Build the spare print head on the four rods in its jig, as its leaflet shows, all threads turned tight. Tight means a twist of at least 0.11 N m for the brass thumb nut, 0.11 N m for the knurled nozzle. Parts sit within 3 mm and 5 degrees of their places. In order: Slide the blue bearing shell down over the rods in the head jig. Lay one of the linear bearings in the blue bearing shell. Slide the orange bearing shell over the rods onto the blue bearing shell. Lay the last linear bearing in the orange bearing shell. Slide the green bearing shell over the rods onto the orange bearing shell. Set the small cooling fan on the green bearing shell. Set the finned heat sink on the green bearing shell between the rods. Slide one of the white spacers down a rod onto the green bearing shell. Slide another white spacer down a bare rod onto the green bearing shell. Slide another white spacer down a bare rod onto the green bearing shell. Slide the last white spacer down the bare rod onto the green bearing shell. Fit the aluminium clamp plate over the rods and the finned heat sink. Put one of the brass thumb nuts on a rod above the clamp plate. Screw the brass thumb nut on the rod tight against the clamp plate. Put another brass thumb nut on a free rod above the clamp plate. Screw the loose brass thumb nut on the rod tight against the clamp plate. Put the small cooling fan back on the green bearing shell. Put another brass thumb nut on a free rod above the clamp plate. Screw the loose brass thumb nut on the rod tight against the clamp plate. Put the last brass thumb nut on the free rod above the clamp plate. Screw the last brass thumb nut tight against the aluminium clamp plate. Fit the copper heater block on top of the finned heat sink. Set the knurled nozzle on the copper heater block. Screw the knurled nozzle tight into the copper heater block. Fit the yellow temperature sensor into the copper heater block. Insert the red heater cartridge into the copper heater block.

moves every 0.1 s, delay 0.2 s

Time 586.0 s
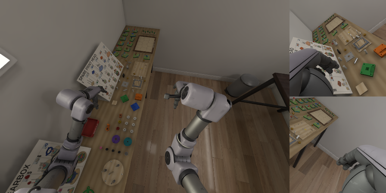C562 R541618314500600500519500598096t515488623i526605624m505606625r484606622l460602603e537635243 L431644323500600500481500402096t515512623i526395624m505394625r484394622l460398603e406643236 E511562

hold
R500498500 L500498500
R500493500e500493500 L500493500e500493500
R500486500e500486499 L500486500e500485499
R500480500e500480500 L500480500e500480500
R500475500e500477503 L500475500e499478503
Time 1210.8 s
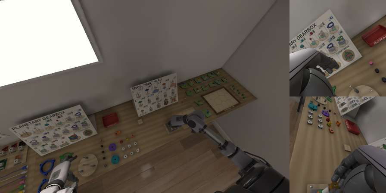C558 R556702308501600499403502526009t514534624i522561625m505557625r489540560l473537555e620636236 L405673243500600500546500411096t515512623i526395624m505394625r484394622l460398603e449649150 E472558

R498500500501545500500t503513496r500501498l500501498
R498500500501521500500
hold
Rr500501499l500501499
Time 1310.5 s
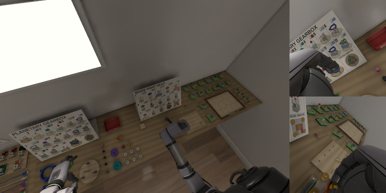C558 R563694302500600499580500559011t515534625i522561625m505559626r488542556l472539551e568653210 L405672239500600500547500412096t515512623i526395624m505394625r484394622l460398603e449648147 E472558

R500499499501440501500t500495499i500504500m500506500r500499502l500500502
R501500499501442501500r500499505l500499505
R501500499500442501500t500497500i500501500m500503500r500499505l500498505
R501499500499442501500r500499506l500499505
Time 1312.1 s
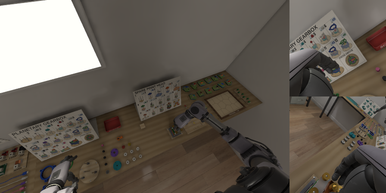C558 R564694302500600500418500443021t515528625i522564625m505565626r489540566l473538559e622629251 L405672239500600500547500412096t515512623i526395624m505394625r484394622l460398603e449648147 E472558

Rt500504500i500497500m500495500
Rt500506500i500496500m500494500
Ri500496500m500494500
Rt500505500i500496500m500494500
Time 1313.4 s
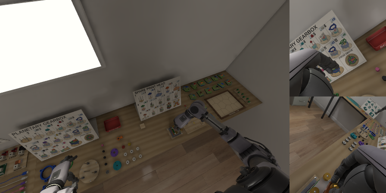C558 R564694302500600500418500443008t515535624i522559625m505558626r489540563l473538557e621630251 L405672239500600500547500412096t515512623i526395624m505394625r484394622l460398603e449648147 E472558

R499499499500555500500t501512496i500495498m500493497r500501497l500500498
R498498500501553501500t501514495i499494498m500492496r500501497l500501498
R499498500501553501500l500501498
R500499500501553501500t501513496m500492497r500501498l500501498
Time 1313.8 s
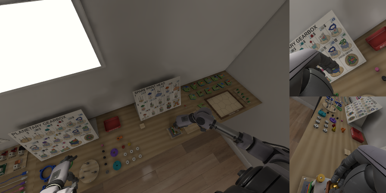C558 R564694302502600499400502506008t515535624i521559625m505558626r489540559l473538554e634616244 L405672239500600500547500412096t515512623i526395624m505394625r484394622l460398603e449648147 E472558

R500500500501556500500l500501498
R500500499501559500500
R499500499502560499500r500502499l500501499
R499501499501562499500
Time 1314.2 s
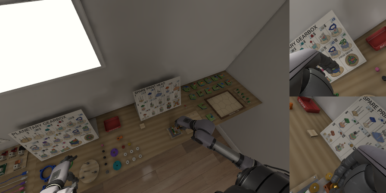C558 R564694302500600498434501575008t515535624i521559625m505557626r488542556l473539552e627626221 L405672239500600500547500412096t515512623i526395624m505394625r484394622l460398603e449648147 E472558

R498500500501562499500
R499500501500561499500
R499499501500560499500
R500499501500561499500
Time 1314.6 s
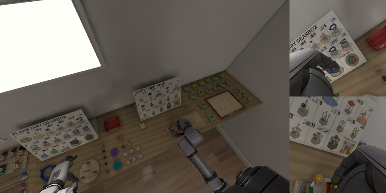C558 R564694302499600500518501598008t514535624i521559625m505557626r488543555l472540551e592646202 L405672239500600500547500412096t515512623i526395624m505394625r484394622l460398603e449648147 E472558

R500500501500561499500
R501500501500557499500
R500500501500536498500
R500500500499514498500
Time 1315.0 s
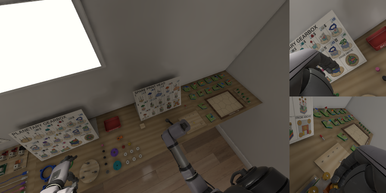C558 R563694302499600500587501549008t514535624i521558625m505557626r488543555l472540551e567653212 L405672239500600500547500412096t515512623i526395624m505394625r484394622l460398603e449648147 E472558

R500500499499503500500
Rt503514495
hold
R500500500500499500500t502511497i500496499m500494497
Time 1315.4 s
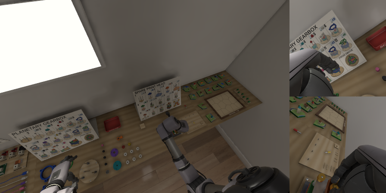C558 R563694302500600500598500519008t514535624i521558625m505557626r488543555l472540551e563654220 L405672239500600500547500412096t515512623i526395624m505394625r484394622l460398603e449648147 E472558

R501500500500494500500t500503499i500498499m500498499
R501499500500486500500t499500500i500500499m500501500
R500499500500468500500t499500500i500501500
R500498500500452500500t499500500i500501500m500501500
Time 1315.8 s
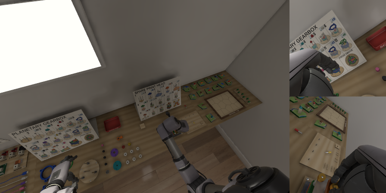C558 R563694302500600500598500522008t515534624i521559625m505557626r488543555l472540551e563654219 L405672239500600500547500412096t515512623i526395624m505394625r484394622l460398603e449648147 E472558

R501498498500443500500t500499500i500501501m500501500
R500499499501442500500t500497500i500503500m500503500
R500500499501441501500t501495500i501505500m500506500r500499503l500499502
R500500499500441501500t501497499m500505499r500499505l500498505
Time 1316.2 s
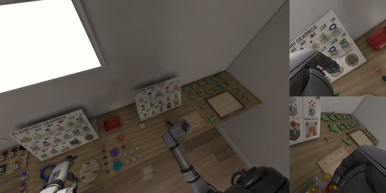C558 R563694302500600499566501575012t514533625i522560625m505559626r488543555l472540551e573651206 L405672239500600500547500412096t515512623i526395624m505394625r484394622l460398603e449648147 E472558

R501499500500440501500r500499505l501498505
R500499500500441501500i500500501r500499505l500499505
R501499500500441501500i500499500r500499505l500500504
R501499501500441502500t500500501i500499500r500498504
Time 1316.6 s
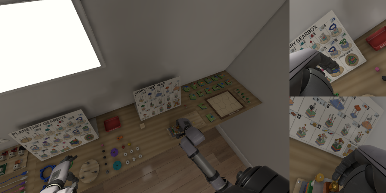C558 R564694302501600499486501599021t515529624i522565625m505565625r488542560l473538555e604641205 L405672239500600500547500412096t515512623i526395624m505394625r484394622l460398603e449648147 E472558

R501499501499445502500r500499503
R499499501499445501500
R498499501499447500500
R498498500499447501500
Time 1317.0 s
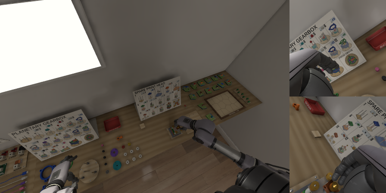C558 R564694302501600500416501554021t515529625i522564625m505565625r489540565l473538559e633620230 L405672239500600500547500412096t515512623i526395624m505394625r484394622l460398603e449648147 E472558

R499499500498446501500
R502502501499443501500
R501502501499456501500
R500500500498480500500
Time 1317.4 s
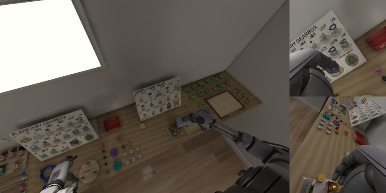C558 R564694302501600501402501480021t515529625i522565625m505565625r489540566l473538559e631620247 L405672239500600500547500412096t515512623i526395624m505394625r484394622l460398603e449648147 E472558

hold
hold
R500500501500500500500t500502500
Rt500505500i500496500m500497500
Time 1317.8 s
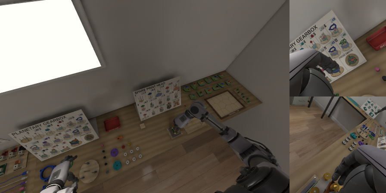C558 R564694302500600500418500443021t515529625i522565625m505565625r489540566l473538559e621630251 L405672239500600500547500412096t515512623i526395624m505394625r484394622l460398603e449648147 E472558

R500500500t500506500i500495500m500495500
Rt500506500i500495500
Rt500506500i500495500m500495500
Rt500501499i500499500m500495500
